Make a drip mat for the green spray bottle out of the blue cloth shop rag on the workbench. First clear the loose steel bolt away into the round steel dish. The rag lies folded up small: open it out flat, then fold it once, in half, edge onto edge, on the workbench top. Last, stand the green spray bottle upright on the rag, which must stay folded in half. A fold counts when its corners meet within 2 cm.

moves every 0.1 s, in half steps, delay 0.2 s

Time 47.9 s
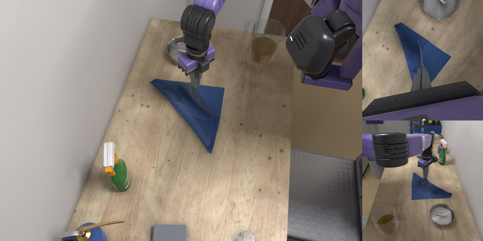C559 R507708408501600500581500559001e556615473

R419492440e433512439
R419502442e434520434
R421512442e438526433
R424522443e441532430
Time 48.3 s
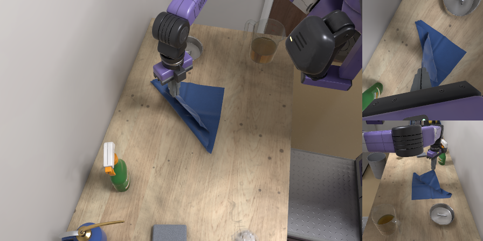C559 R489705395500600500581499558001e540616460

R424532445500502502500e447534429
R427544448e451544428
R432554451e457548430
R442566457e465556437
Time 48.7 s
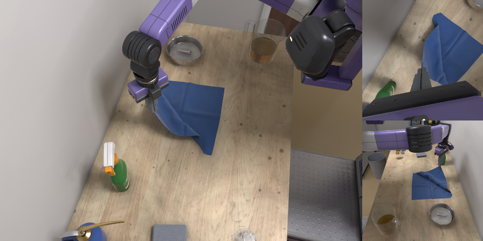C559 R472709382501600500582499558001e527623444

R450576465499502502500e470558440
R463580476
R475574484
R485560491500500502500
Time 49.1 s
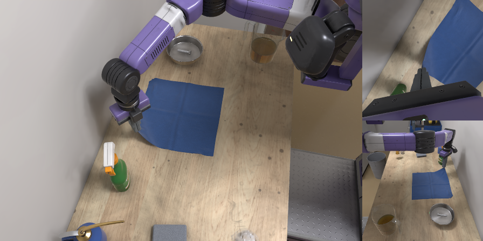C559 R458724372501600500582499557001e518635429

R493540496500500502517
R498518499
hold
R502498501
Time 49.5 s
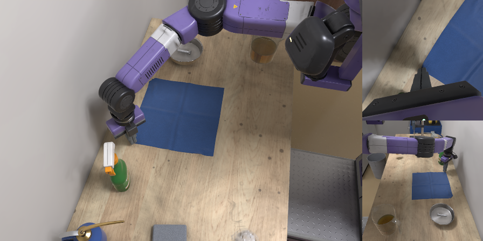C559 R454737369501600500582499557001e516645422

R502494501
R505476503
R510456508500500500504e504468517
R526444520e510456539
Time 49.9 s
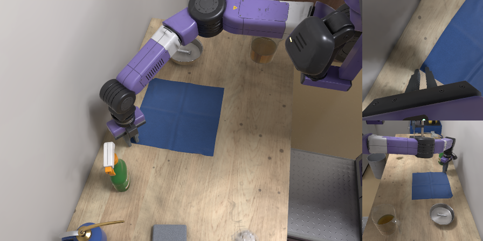C559 R454738369500600500582500557018e516645422

R545444532e521452559
R566462547e532462578
R581484558e540468585
R586492563
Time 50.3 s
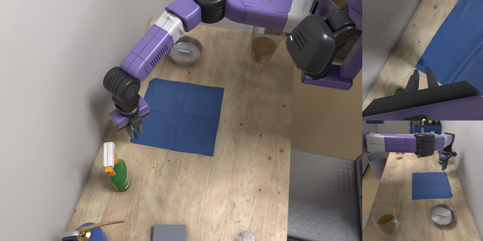C559 R459728373500600500582500557022e519637430

R588494562
R588498560
R586498561e555480571
R586496561e561476569
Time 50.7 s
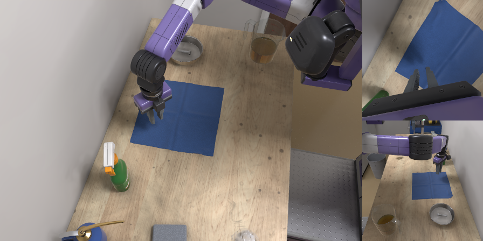C559 R477726386499600500582501557022e529631449

R586496563e564478564
R588498560e567482561
R586496561e573480558
R586496561
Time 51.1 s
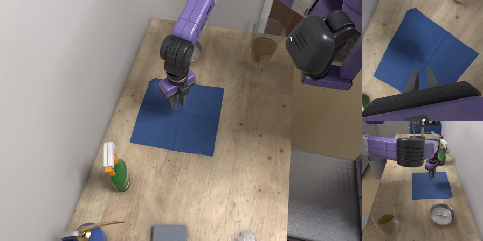C559 R496725400499600500582500557022e542626465

R586496561
R586498561
R583502559e587482542
R578510554e581486533
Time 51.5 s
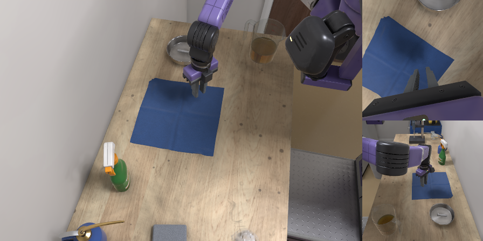C559 R515725413499600500582500557022e560622477

R568516549e570496525
R553518536
R535516522
R517508510
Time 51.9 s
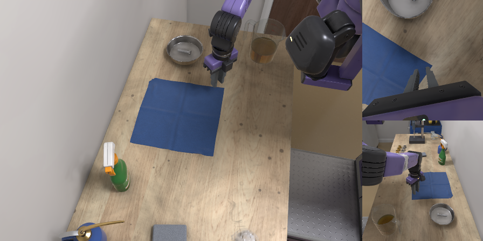C559 R532727425500600500582500557022e578620485

hold
hold
hold
R487494499500488500500
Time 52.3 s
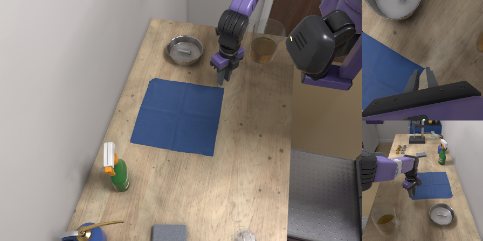C559 R537730429500600500582500557022e584621487

R471490501500472500500
R451488502500456500500
R436490502500446500500e456490482
R420492502500438500500e448494480
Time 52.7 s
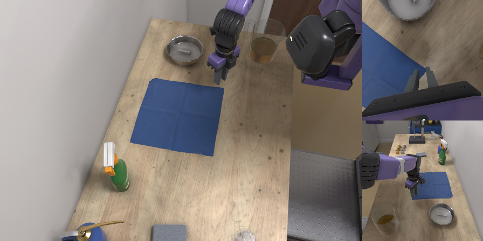C559 R532729429500600500573500568022e581620486

R408490505500434500500e443502477
R404490506500432500500e442508476
R406492503500432502500
R406492503500432502500
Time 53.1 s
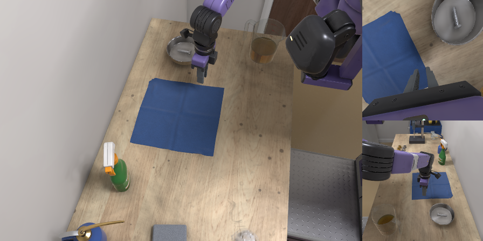C559 R514727430501600500534500594022e571619482

R404490504500432500500
R406492505500432500500e445520469
R411496506500434502500e448518468
R414504503500446502500
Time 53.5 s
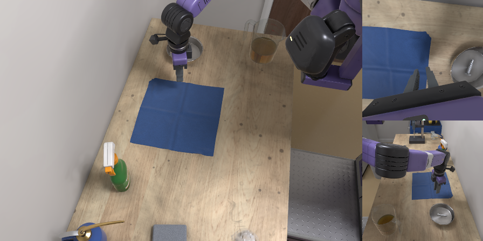C559 R492726431501600499483501599022e558624477

R422514503500460502500
R439518503502472501500
R459516502502482501500
R480508501
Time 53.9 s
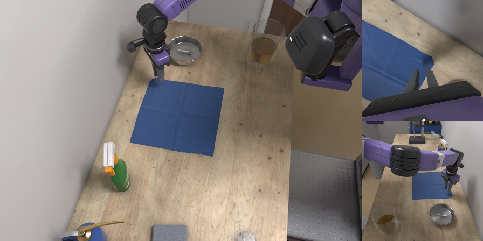C559 R474728432501600499448501586022e547630469

R494500501
hold
hold
hold
hold
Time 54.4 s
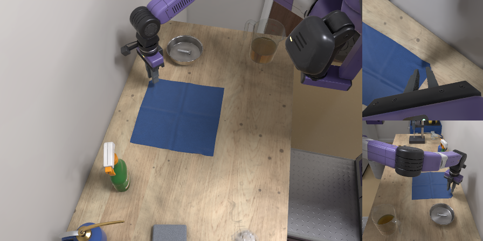C559 R470730432501600500444500583022e543634466

R502496501
hold
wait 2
R506516499500500502500e500500500
R510534499502502501500
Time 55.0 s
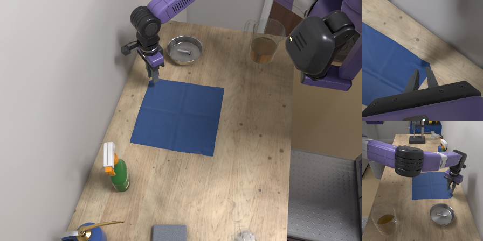C559 R470730433500600500444500583022e543634467

R510536499502502501500
R508530500
R504522501
R502516501
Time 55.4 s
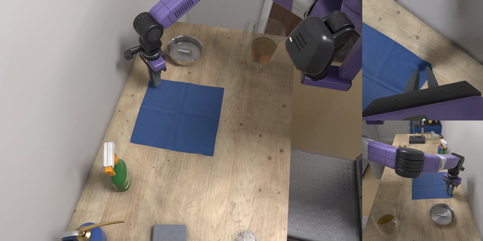C559 R472736433500600501445499583022e543636467

R502508500
R502502500500502500491
R503502495
R506502492500500500490
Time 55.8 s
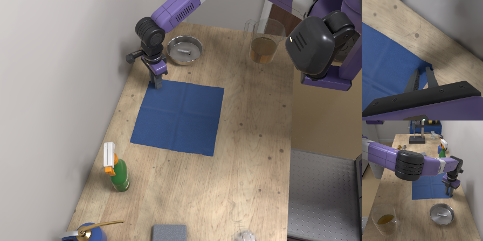C559 R472740433499600501445499583022e543638467

R509502487500500500490
R510502489500500500494
R506502492500500500495
R505498495
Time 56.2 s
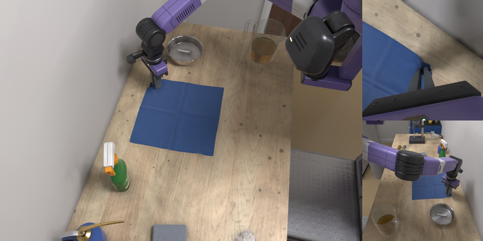C559 R473740432499600501445499584010e543638467

R505488495
R505474495
R504462493e505472503
R506456492498500499500e502472501
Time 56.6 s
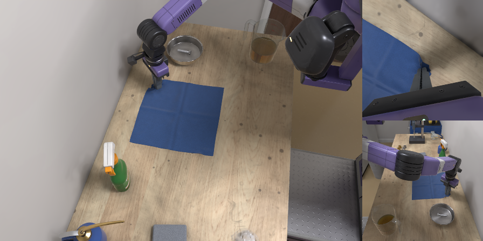C559 R474739430499600501445499584002e544638467

R505462495e504474501
R505474495e502484500
R503482497e502492501
hold
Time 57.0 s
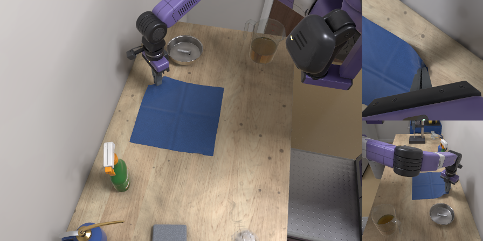C559 R475731429500600500445500584002e545632467

hold
hold
hold
hold
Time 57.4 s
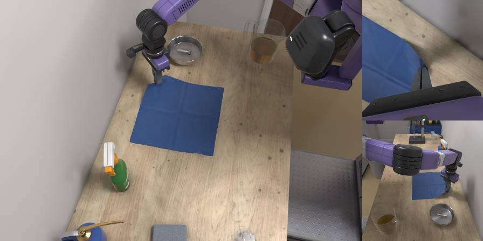C559 R475729429500600500445500584002e545631468

R501518496
R503536495
R502540500
R497532505
R494522510
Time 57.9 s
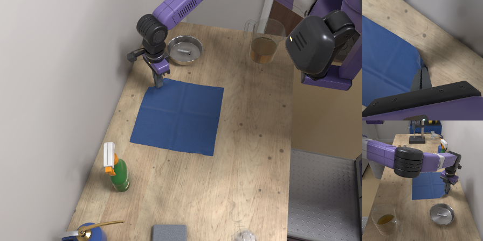C559 R475735428500600500446500584002e544634467

R493512512500500500510
R493506512
R494500510500500500519
R496498507
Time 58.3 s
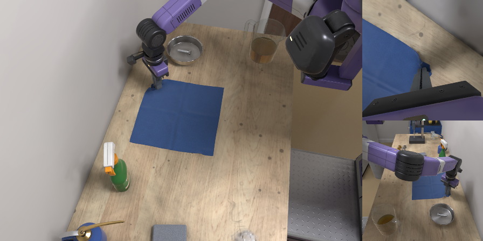C559 R474739430500600500446500584002e544638467

R498498507
hold
R500496502
R499486502
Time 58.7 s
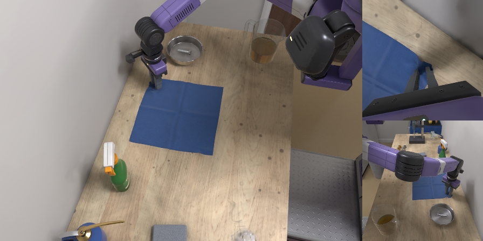C559 R472739432500600500446500584021e543639467

R495472505500500500503
R485464512500500500503e497480497
R476466520e492480492
R478474518
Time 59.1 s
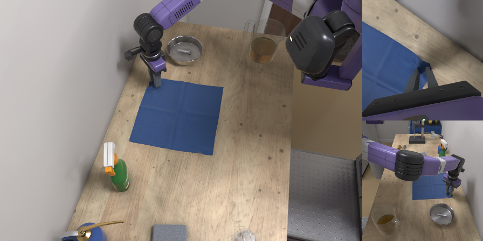C559 R471736433500600500446500584023e544638467

R485482514
R492486508
hold
hold
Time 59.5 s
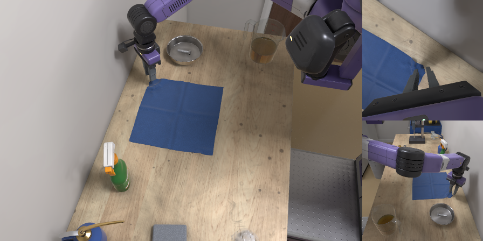C559 R467731437500600500446500584024e542635466

hold
R506498500500506502500
R511498501500514500500
R517500502500524500500
R521500501500530500500
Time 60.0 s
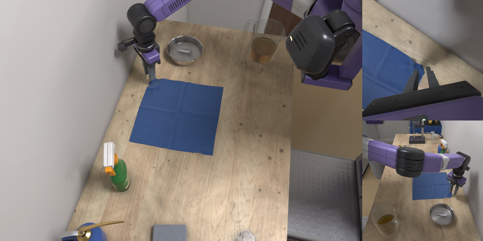C559 R467731437500600500447500585024e543635466

R523498500500534500500e511490510
R523498500500538500500e513484509
R523500500500538500500
R523500502500538500497
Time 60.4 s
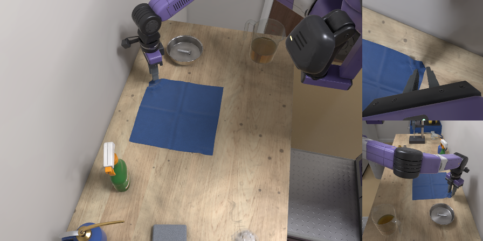C559 R471731438500600500466500594024e545634468

R525500502500538500500
R527502501500536500500
R521506501500532500500
R515512502500528500500e505500505
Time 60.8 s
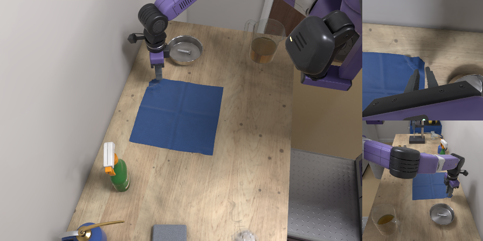C559 R476732438500600500495500600021e548632471

R511522501500516500500e500504500
R506530500
R501526498
R500516500500500500500
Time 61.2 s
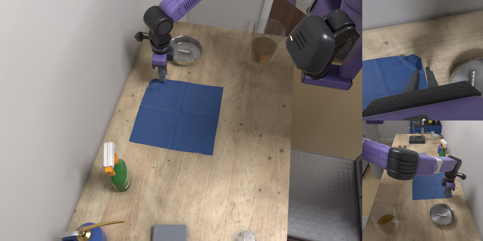C559 R480735439500600500515500599021e550632472

R502508500
R501502498500500500491
R501502496
R502502491500500500479
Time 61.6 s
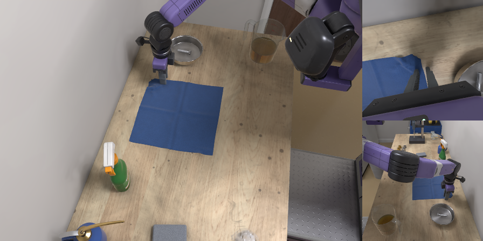C559 R480740439500600500515500599021e549635472

R501502487
R500502485
hold
R500500494
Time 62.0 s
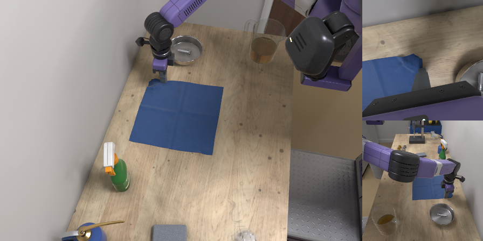C559 R479740437500600500516500599000e549635471

R502486493
R504474491
R503476495
hold
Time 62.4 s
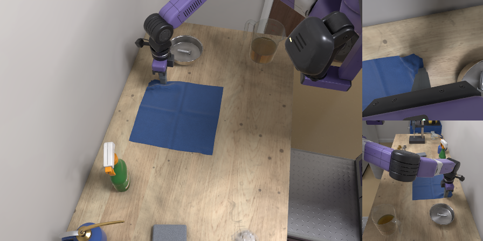C559 R479739436500600500516500599000e548635471

hold
hold
R496498499500488500500
R491496498500474500510e492498494
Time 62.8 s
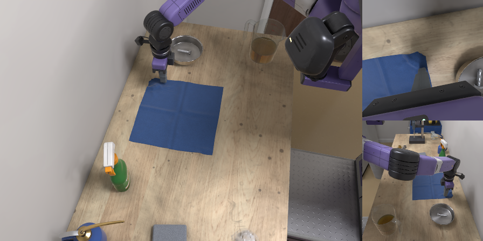C559 R480736435500600500516500599000e549633471

R487494497502458500508e487496489
R481494497502446500510e487502489
R478494495500440500500e487506489
R478494495502438501507
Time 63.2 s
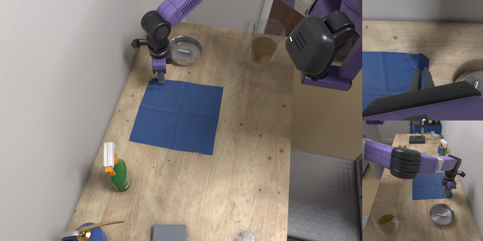C559 R477736435500600501491499600006e547633470

R483496496502442501500
R485498500500454500500
R491510498500472500500
R495520497
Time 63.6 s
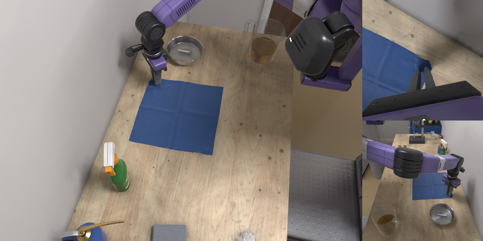C559 R472735434499600501449498586013e545635468

R498520499
R500516500
R502508500
R502504500500500500508
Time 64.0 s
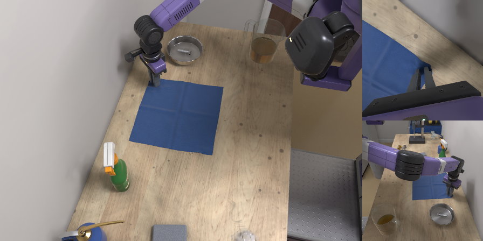C559 R471739434499600501442499582013e543638467

R500504502e497494497
R499504502500500500516e497494497
R499504504e500504500
R499504504500500500508
